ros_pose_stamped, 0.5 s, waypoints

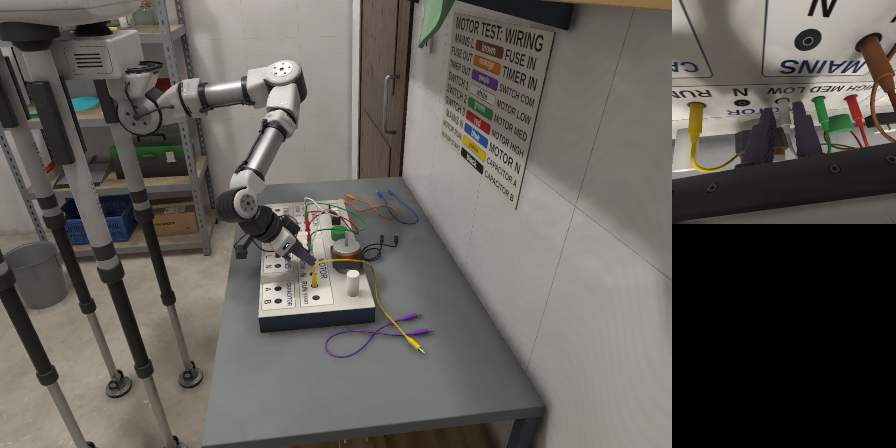R 618 -280 69, 61 22 -76, -35 94 -1, 20. Base. Camera 595 -1120 636, 9 86 -50, 99 -11 -1
pose: {position: {x: 0.6181, y: -0.2804, z: 0.0690}, orientation: {x: -0.168, y: 0.923, z: 0.059, w: 0.343}}
gripper: {position: 0.0195}
base: {forward: 0.0000, left: 0.0000, turn_left: 0.000}

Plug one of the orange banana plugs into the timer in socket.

pose: {position: {x: 0.5645, y: -0.2949, z: 0.1413}, orientation: {x: -0.154, y: 0.927, z: 0.069, w: 0.335}}
base: {forward: -0.0001, left: -0.0002, turn_left: 0.000}
